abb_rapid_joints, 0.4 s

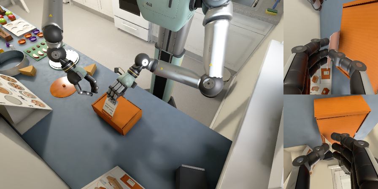R joints 100 33 -127 86 -30 33 -24, 581 -87 1033, -8 57 -82, -100 -1 10, 4, tips 0 -12 145, 23 10 147, 0 10 146, -23 10 146. L joints 48 31 -100 119 59 -73 37, 538 25 1029, 82 -15 -55, -55 5 -83, 0, tips 0 3 141, 23 -11 147, 0 -10 144, -23 -12 146. Torso joints 879. Base. Camera 818 382 1672, -48 -32 -81, -59 81 3
T_ROB_R: MoveAbsJ [99.9,32.8,-126.7,86.1,-29.8,33.0,-24.0], vmax, fine, tool0;
T_ROB_R: g_MoveTo 4.1;
T_ROB_R: Set_thumb [0.0,-12.2,144.9];
T_ROB_R: Set_index [23.0,9.6,146.6];
T_ROB_R: Set_middle [0.0,9.7,146.3];
T_ROB_R: Set_ring [-23.0,9.7,146.4];
T_ROB_L: MoveAbsJ [47.8,31.0,-100.2,118.9,58.6,-72.7,36.6], vmax, fine, tool0;
T_ROB_L: g_MoveTo 0.0;
T_ROB_L: Set_thumb [0.0,3.1,140.9];
T_ROB_L: Set_index [23.0,-11.4,146.9];
T_ROB_L: Set_middle [0.0,-10.2,144.5];
T_ROB_L: Set_ring [-23.0,-11.6,146.4];
Set_torso [879.1];
Set_base [0.0,0.0,0.0];

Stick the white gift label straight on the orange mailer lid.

T_ROB_R: MoveAbsJ [94.7,24.1,-123.0,81.8,-29.1,28.8,-20.1], vmax, fine, tool0;
T_ROB_R: g_MoveTo 4.5;
T_ROB_R: Set_thumb [0.0,-12.1,145.0];
T_ROB_R: Set_index [23.0,9.3,146.6];
T_ROB_R: Set_middle [0.0,10.5,146.2];
T_ROB_R: Set_ring [-23.0,10.4,146.2];
T_ROB_L: MoveAbsJ [48.6,27.0,-112.0,116.5,77.0,-69.6,28.8], vmax, fine, tool0;
T_ROB_L: Set_thumb [0.0,-1.0,138.6];
T_ROB_L: Set_index [23.0,-11.3,146.9];
T_ROB_L: Set_middle [0.0,-2.2,141.4];
T_ROB_L: Set_ring [-23.0,-11.4,146.5];
